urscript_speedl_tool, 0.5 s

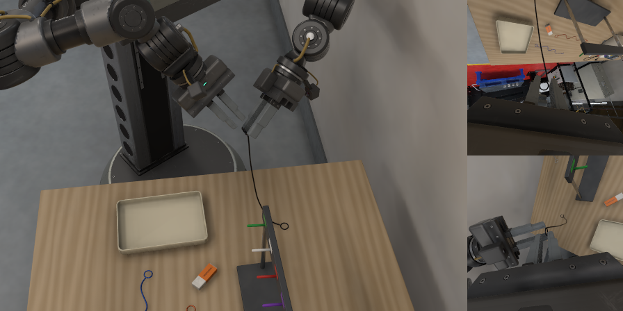R 2 809 795, 62 78 -12, -70 46 -55, 12. L 36 840 796, -56 61 -56, 37 -42 -83, 19. Camera 1123, 0 76 65, 100 0 0

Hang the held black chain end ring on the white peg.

speedl(in_tool([-0.003, 0.001, 0.019, 0.00, 0.00, 0.00]), a=5) # right
rq_move(227) # right
speedl(in_tool([0.000, 0.000, 0.000, 0.00, 0.00, 0.00]), a=5) # left
rq_move(215) # left
